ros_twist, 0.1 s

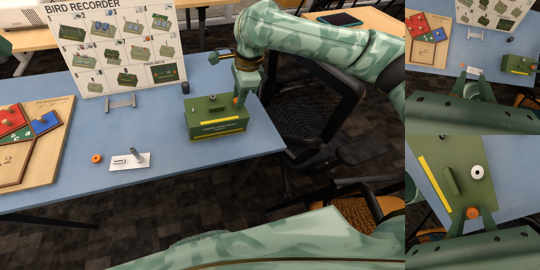R 508 -211 98, -1 1 -100, 99 -13 -1, 36. L 426 200 363, 34 -2 -94, -6 -100 0, 29. Base. Camera 172 -16 469, 53 -13 -84, -23 -97 0

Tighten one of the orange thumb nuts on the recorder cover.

right_twist: {linear: {x: 0.000, y: 0.000, z: 0.000}, angular: {x: 0.00, y: 0.00, z: -1.04}}
right_gripper: {position: 0.036}
left_twist: {linear: {x: 0.000, y: 0.000, z: 0.000}, angular: {x: 0.00, y: 0.00, z: 0.00}}
left_gripper: {position: 0.029}
cmd_vel: {linear: {x: 0.000, y: 0.000}, angular: {z: 0.00}}
